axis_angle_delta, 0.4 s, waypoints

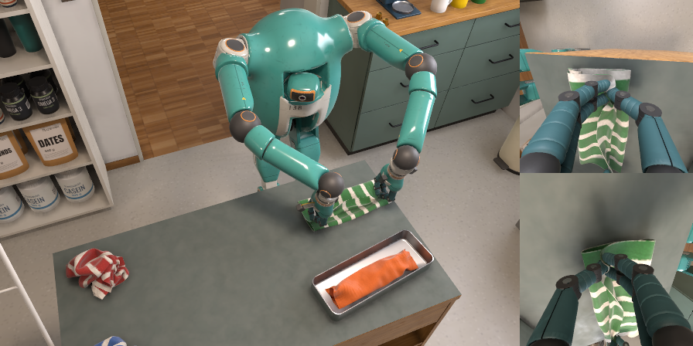R 532 -127 900, -25 1 -97, -97 1 25, 0, tips 0 -5 146, 12 2 147, -12 4 147. L 516 118 900, -24 1 -97, 97 -1 -24, 0, tips 0 9 146, 12 -2 147, -12 -3 147. Base. Camera 1281 -576 2101, -62 22 -76, 34 94 -1

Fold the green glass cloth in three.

right position: -0.1 -0.1 0.8; rotation: -0.22 0.78 -0.58 0.9; gripper: 0.0; thumb: 0.0 2.8 -1.8; index: 0.0 -2.2 -1.3; middle: 0.0 -2.1 -1.2
left position: -0.1 0.1 0.9; rotation: -0.81 0.59 -0.05 0.5; thumb: 0.0 -2.7 -1.6; index: 0.0 2.1 -1.2; middle: 0.0 2.2 -1.2
